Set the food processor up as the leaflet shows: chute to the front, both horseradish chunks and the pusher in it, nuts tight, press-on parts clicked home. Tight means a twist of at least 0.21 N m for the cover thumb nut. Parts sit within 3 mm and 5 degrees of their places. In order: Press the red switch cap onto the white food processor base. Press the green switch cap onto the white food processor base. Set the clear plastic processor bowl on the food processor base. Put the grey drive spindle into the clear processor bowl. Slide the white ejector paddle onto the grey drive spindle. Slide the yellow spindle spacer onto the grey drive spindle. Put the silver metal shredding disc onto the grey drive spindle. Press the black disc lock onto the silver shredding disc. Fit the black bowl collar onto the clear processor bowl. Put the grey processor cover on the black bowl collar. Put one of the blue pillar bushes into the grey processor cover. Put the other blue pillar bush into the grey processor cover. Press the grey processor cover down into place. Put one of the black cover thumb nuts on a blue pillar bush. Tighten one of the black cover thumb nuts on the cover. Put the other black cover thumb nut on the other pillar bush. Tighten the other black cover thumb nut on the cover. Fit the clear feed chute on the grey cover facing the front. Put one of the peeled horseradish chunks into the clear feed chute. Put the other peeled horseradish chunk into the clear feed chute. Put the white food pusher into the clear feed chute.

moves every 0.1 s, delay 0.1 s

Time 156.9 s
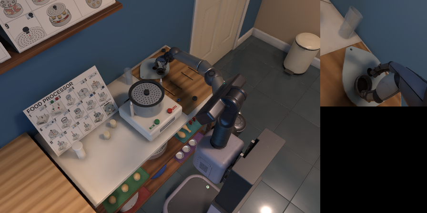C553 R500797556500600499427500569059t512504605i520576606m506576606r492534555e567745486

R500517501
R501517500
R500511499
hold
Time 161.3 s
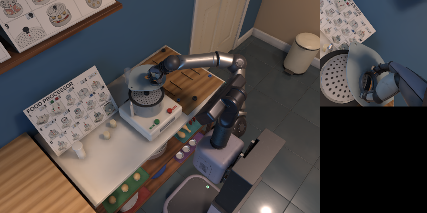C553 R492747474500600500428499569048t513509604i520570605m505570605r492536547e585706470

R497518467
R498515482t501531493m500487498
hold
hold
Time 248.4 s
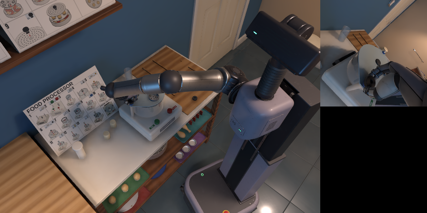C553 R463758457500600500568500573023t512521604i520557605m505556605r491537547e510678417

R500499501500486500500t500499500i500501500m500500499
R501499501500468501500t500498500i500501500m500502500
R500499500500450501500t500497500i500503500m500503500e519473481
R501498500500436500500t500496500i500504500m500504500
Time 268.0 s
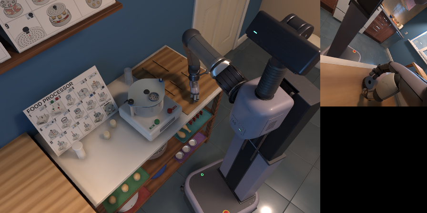C553 R552806502500600500503500400031t512517604i520561605m505561605r492534555e536694499

Rt500503500i500495500m500495500
Rt500504500i500495500m500495500
Rt500504500i500495500m500495500
Rt500502500i500498500m500499500
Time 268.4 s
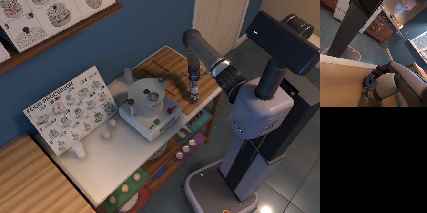C553 R552806502500600500503500400025t512519605i520557606m505557605r492534555e536694499

Rt501510498i499495498m500496498r500500499
Rt502518495i498492497m500493497r500500497
Rt502520494i498491497m500492496
R500498499t502520494i499490497m500491497
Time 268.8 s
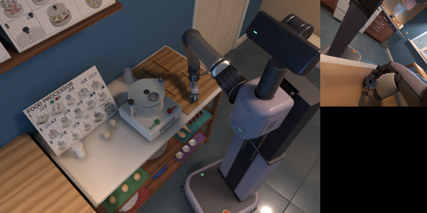C553 R552806502500600500503500400023t513521604i520556605m505556605r492534553e536694499

R499495499i499489497r500500498
R496484499500499500500r500500498
R491471498500497500500r500500498
R481457498500494500500e484464483
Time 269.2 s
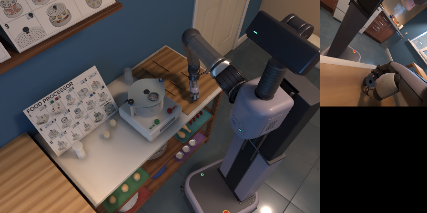C553 R551802502500600500504500400022t512521604i520556605m505556605r492534550e535691498

R471447496500491500500r500501498e481456476
R462442496500489500500e477455468
R457441495500488500500e474459462
R454442494499488500500r500501498
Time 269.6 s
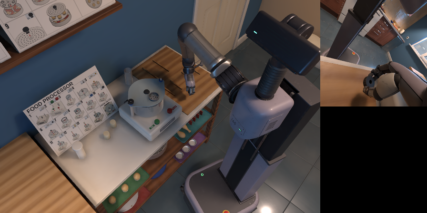C553 R541785501500600501515501401022t512521604i520556605m505556605r492535549e528677489

R453444494499488500500
R451445494499489500500
R451445495500489500500
R449446494500488500500e485481461
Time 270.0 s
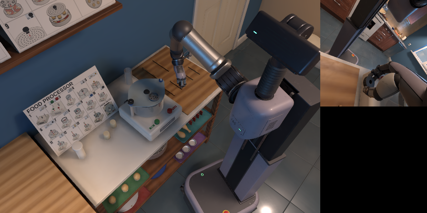C553 R523765500500600500529500404022t512521604i520556605m505556605r492536547e522666476

R447448494500488500500
R445454493500489500500
R446463493500489500500
R457481495500491500500e485511484
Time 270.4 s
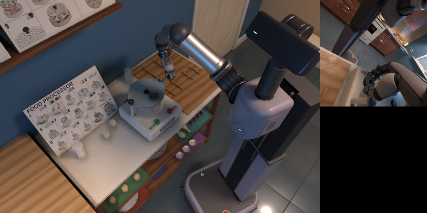C553 R508753498500600500539500408022t512521604i520556605m505556605r492536547e518663466

R470499496500493500500
R484507497
hold
R498502499
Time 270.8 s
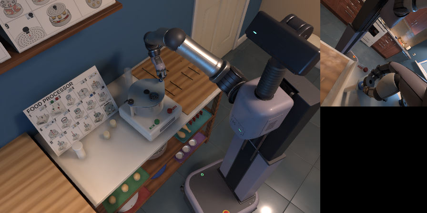C553 R500753497500600500545500410022t512521604i520556605m505556605r492536547e515667463

hold
hold
hold
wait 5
R501501499500499500500
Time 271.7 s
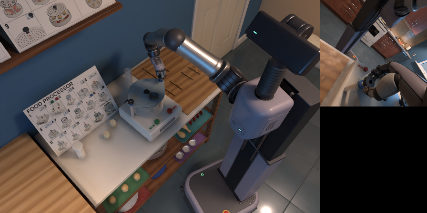C553 R500753497500600500545500410022t512521604i520556605m505556605r492536547e515667463

R502503499
R502504499
R501504499
R501504499
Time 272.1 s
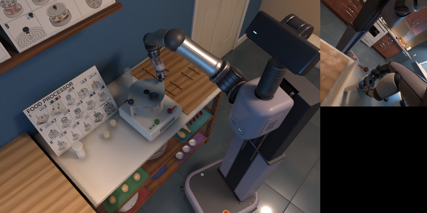C553 R501754497500600500545500411022t512521604i520556605m505556605r492536547e515668463

R501503499
R501503499
R500503499
R500503499
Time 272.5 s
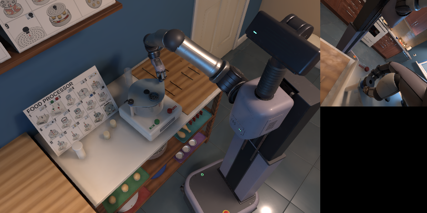C553 R501756497500600500545500411022t512521604i520556605m505556605r492536547e514668464

R500504499
hold
hold
hold
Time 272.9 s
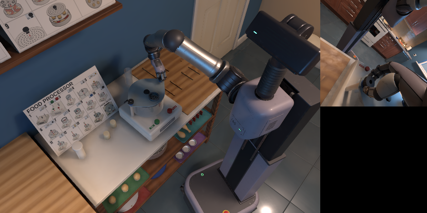C553 R501756497500600500545500411022t512521604i520556605m505556605r492536547e514669464

R501501499499508500500
R501501499499518500500
R501501499500535500500
R500501499500551500500
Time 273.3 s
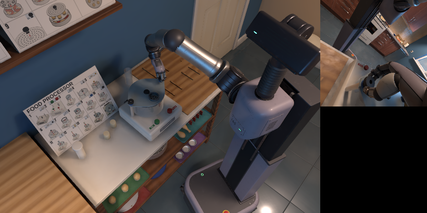C553 R501756497500600500525500403022t512521604i521556605m505556605r492536547e515668465

R500500500500563500500e512487509
R500500500500568500500
R500500500500570500500
R500501500500571500500e512479495
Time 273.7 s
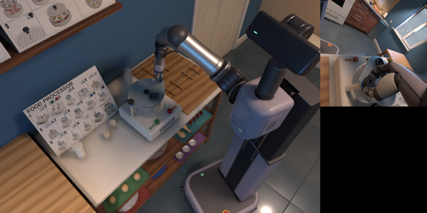C553 R501756497500600500463500407022t512521604i521555605m505556605r492536547e518664466

R500500500499572500500t504519494m500491496r500501500
R500500501499572500500
R501500501499572500500
R501500500500571500500
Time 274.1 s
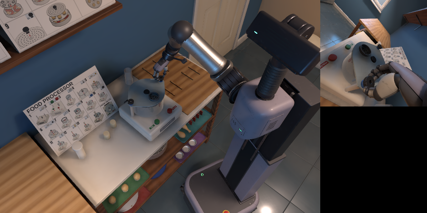C553 R500757497500600500405500468022t513520604i521555605m505555604r492536547e521657462

R501500500500571500500
R502500500500571500500
R502500500500571500500
R502500500500571500500
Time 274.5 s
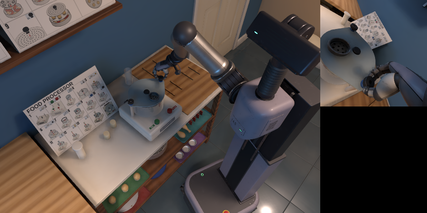C553 R500757497500600500410500543022t513520604i521555605m505555604r492536547e522652451

R502500499500570500500
R502500499500570500500
R502500499500570500500m500493498
R501500498500571501500
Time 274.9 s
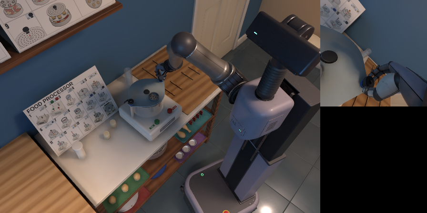C553 R501757498501600500465500594022t513519604i521555605m505554604r492536547e520653435

R501501498500571501500
R500501498500571501500e484527476
R500501498500570500500
R500501498500567500500
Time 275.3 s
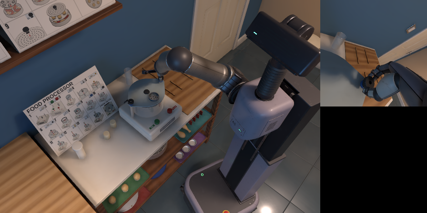C553 R501757498500600500540500592022t512519604i520554605m506554605r492536547e515660425

R500501498500549500500
hold
R500500499500512500500
hold
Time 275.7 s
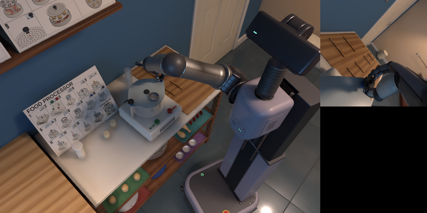C553 R501757497500600500568500574022t512520604i521555605m506555605r492536547e512666426

hold
hold
R501499499500500500500
hold
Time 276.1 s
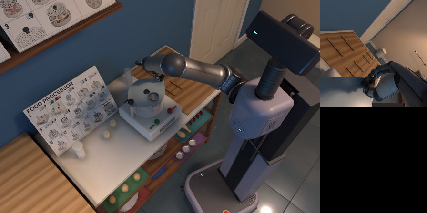C553 R501757497500600500569500573022t513520604i521555605m506555605r492536547e512666426

hold
hold
R501499499500500500500
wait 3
R501499499500499500500t503519495
R500500499500493500500t501509498i499495499m500496499
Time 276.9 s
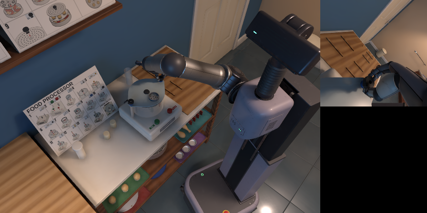C553 R501756497500600500569500572022t513520604i521555605m506555605r492536547e512666426

R500501500500485500500t500499500i500501500m500501500
R500501500500467500500t500498500i500502500m500502500
R500501500501450500500t500497500i500503500m500503500
R500500500501437500500t500497500i500503500m500503500
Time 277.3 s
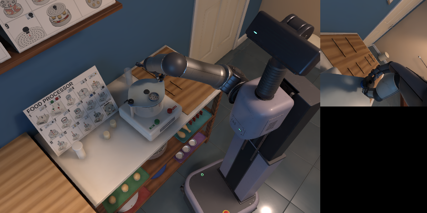C553 R501757498500600500545500589028t513517604i521558605m506557605r492536547e514663425

R501499500501430500500t499496500i500505500m500505500r500499502
R501498499500428500500t499497500r500498505
R500499498500427500500t499500500i499503500m500503500r500498506e514476540
R499499498500427500500t500501500r500499505
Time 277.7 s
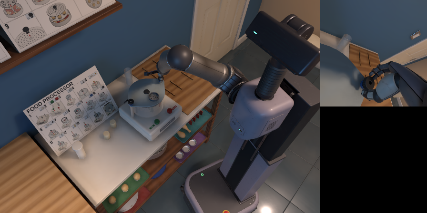C553 R501757498501600500480500598035t513514604i521562605m506562605r492535550e519654432

R499500497500427501500r500499504
R500500496499427501500e514490562
R501500497499427501500e514497560
R501500497499427501500
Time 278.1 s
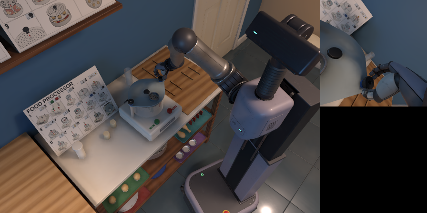C553 R500757498501600501416500554035t513515604i520563605m506563605r492534555e523650450

R501500498499428500500
R502500498500428500500
R502500499500427500500
R503500499500427499500
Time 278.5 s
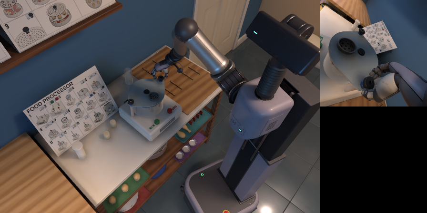C553 R500757497499600501403499478035t513515604i520563605m506563605r492533555e524654463

R503499499500427499500
R503500499500428499500
R503499499500428499500e489523512
R502499499500428499500
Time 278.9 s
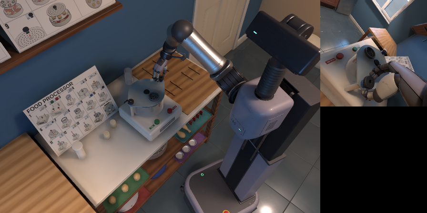C553 R500757497499600500457500410035t513515604i520563605m506563605r492533555e520662468

R502499499500428499500
R502500499500428499500e486518494
R501499499500428499500e480519480
R501499500500427500500e472524460
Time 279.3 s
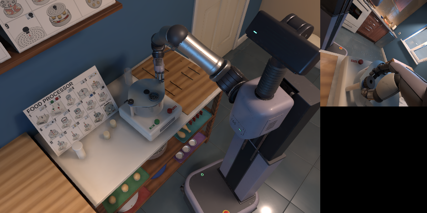C553 R501757497500600500525500403035t513515604i520563605m506563605r492533555e516668466

R500499499500431500500e468529446
R500500498500449499500
R500500497
hold
